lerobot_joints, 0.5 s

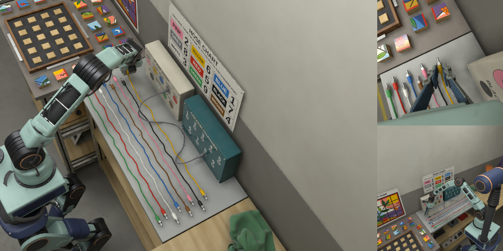R joints 4 47 32 89 -3 35 -56, 589 286 52, 12 41 -90, 96 -27 0, 14. Torso joints 316. Base. Camera -12 -875 1543, 37 42 -83, 81 -58 6
{"j1.pos": 3.6, "j2.pos": 47.1, "j3.pos": 32.1, "j4.pos": 88.9, "j5.pos": -3.2, "j6.pos": 34.5, "j7.pos": -55.5, "grip.pos": 10, "t1.pos": 315.9, "forward.pos": 0.0, "left.pos": 0.0, "turn_left.pos": 0.0}

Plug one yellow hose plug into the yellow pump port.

{"j1.pos": -6.9, "j2.pos": 28.0, "j3.pos": 17.3, "j4.pos": 100.1, "j5.pos": 1.1, "j6.pos": 29.6, "j7.pos": -21.7, "grip.pos": 0, "t1.pos": 315.9, "forward.pos": 0.0, "left.pos": 0.0, "turn_left.pos": 0.0}
